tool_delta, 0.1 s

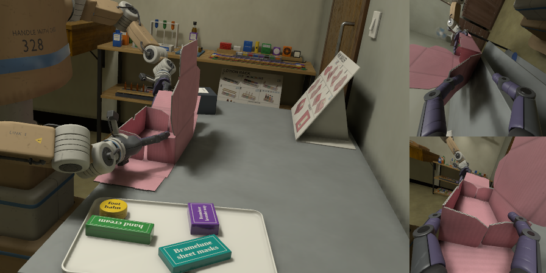R -127 375 1017, 28 10 95, 93 -27 -25, 118, tips 0 -68 146, 0 67 146. L -119 383 1374, 2 31 -95, -39 88 28, 55, tips 0 36 146, 0 -35 147. Base. Camera 1212, 3 33 94, 100 -10 0

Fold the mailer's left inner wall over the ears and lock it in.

R493498500500499505485t500511503i500486503 L489454514490499532500t500500500i500500500 B500500500
